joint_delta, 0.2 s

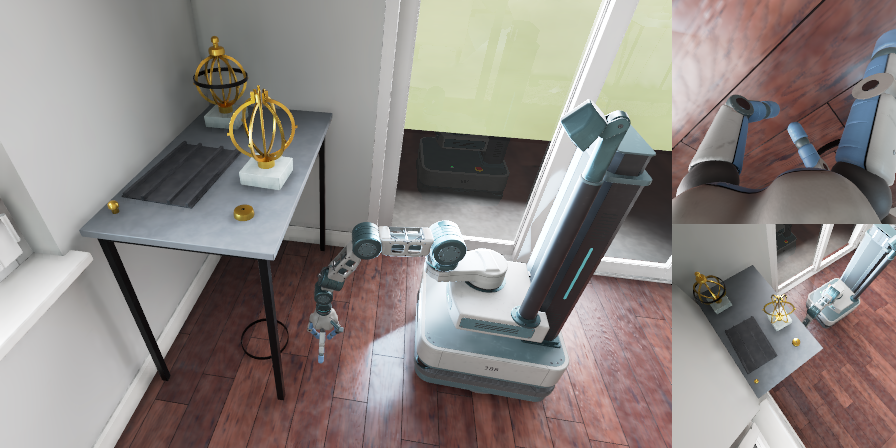R joints -15 3 81 77 0 22 4, 619 121 73, 0 0 -100, 99 13 0, 24, tips 0 -21 158, 124 0 138, 0 21 158, -124 0 138. Torso joints 68. Base. Camera 398 1114 1457, 14 -77 -62, -98 -19 2

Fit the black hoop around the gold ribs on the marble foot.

R500500501498500501500499t500500500i500500500m500500500r500500500 B525500500
